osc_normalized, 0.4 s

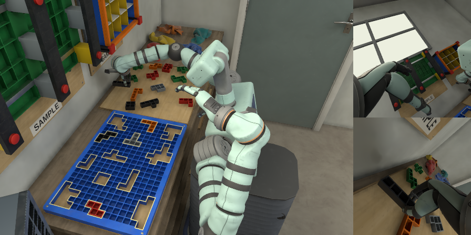R 690 -319 75, 0 0 -100, 13 -99 0, 19, tips 13 23 104, 17 55 105, 4 55 105. L 197 265 475, 65 -49 -58, -63 7 -77, 81, tips 13 10 103, 18 -89 104, 3 -90 105. Base. Camera 70 884 954, 20 -73 -65, -96 -27 2

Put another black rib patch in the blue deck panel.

[-0.047, 0.491, 0.011, -0.012, -0.001, 0.447, 0.88, 0.000, 0.000, 0.000, 0.000, 0.000, 0.000, 0.000, 0.000, 0.000, 0.002, 0.002, -0.001, 0.000, 0.000, 0.000, -1.00, 0.000, 0.000, 0.000, 0.000, 0.000, 0.000, 0.000, 0.000, 0.000, 0.000, 0.000, 0.000]
